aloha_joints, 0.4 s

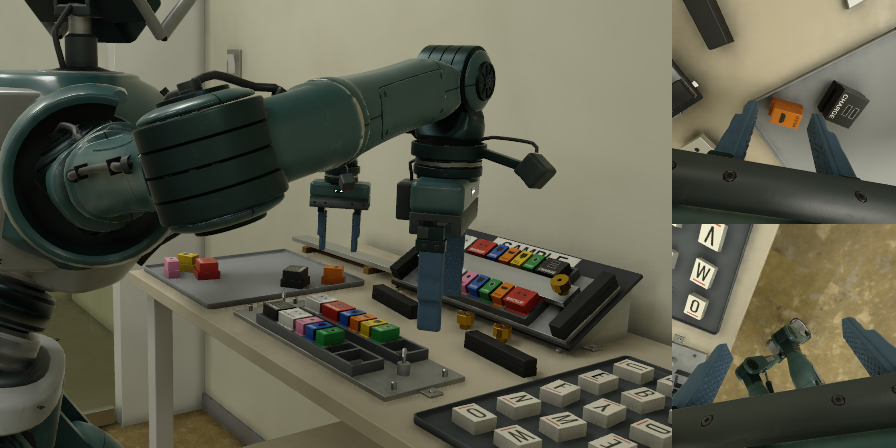R joints 127 75 -112 116 -75 99 72, 370 -345 212, 0 0 -100, -52 -86 0, 110. L joints 74 68 -72 88 -96 94 -91, 469 430 89, -2 0 -100, -94 35 2, 50. Torso joints 319. Base. Camera 79 -1062 435, 24 95 -19, 97 -24 3
[1.296, 1.181, -1.258, 1.531, -1.675, 1.640, -1.597, 0.45, 2.223, 1.307, -1.949, 2.031, -1.314, 1.723, 1.256, 1.00, 0.319, 0.000, 0.000, 0.000]

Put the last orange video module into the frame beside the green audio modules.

[1.252, 1.192, -1.269, 1.461, -1.687, 1.578, -1.729, 0.45, 2.223, 1.307, -1.949, 2.032, -1.314, 1.723, 1.256, 1.00, 0.319, 0.000, 0.000, 0.000]
